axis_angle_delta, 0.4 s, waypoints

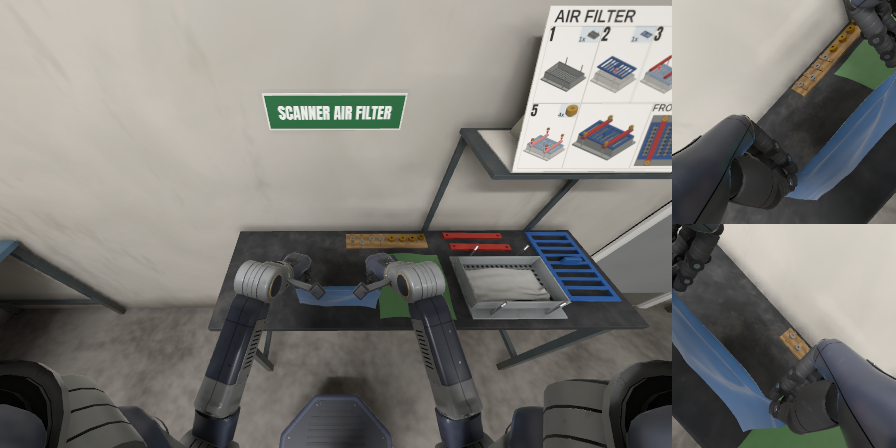R 423 -102 184, -1 2 -100, 96 28 0, 0, tips 15 36 125, 22 48 125, 4 47 125, -12 47 122, -28 49 109. L 424 90 184, -1 -3 -100, -96 28 0, 0, tips 16 -40 124, 21 -52 126, 4 -50 125, -13 -47 122, -28 -49 110. Base. Head 0 49. Camera 111 0 789, 66 0 -75, 0 -100 0

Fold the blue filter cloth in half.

right position: -2.8 0.0 -2.5; rotation: 0.06 0.07 -1.00 7.5; thumb: 0.1 1.7 -0.6; index: -0.2 -1.0 -0.4; middle: 0.0 -0.4 -0.2; ring: 0.0 0.0 0.0; little: 0.0 0.1 0.0
left position: -2.7 0.1 -2.4; rotation: -0.06 0.01 1.00 7.9; gripper: 0.0; thumb: 0.1 -1.4 -0.5; index: -0.1 1.1 -0.4; middle: 0.0 0.3 -0.2; ring: 0.0 -0.1 0.0; little: 0.0 0.0 0.0
base: 0.0 0.0 0.0
